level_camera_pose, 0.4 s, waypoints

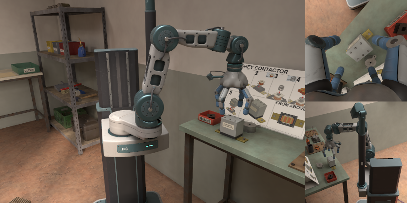R 328 355 958, 1 100 0, 77 -1 64, 109, tips 0 -64 157, 64 0 157, 0 64 157, -64 0 157. Base. Camera 496, -1 32 95, 100 2 0
R582589490501600500577499564109t500500500i500500500m500500500r500500500 B500500500

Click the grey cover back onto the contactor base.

R575584484501600500577500564109
